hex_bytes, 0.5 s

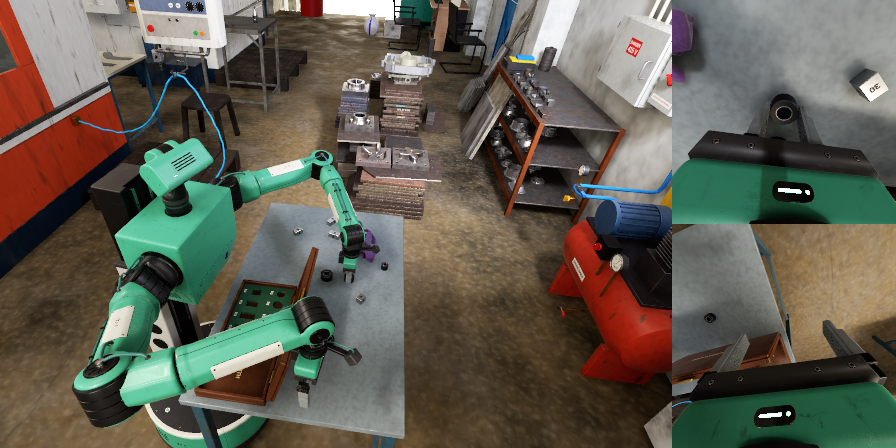R -23 820 476, 0 100 0, -24 0 -97, 110. L 92 1097 1069, -1 100 0, -13 0 -99, 39. Base. Camera 1899, 2 62 79, 100 -4 0

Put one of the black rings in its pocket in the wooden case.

8008008008008008000008087FE4FD800800800B44800800800
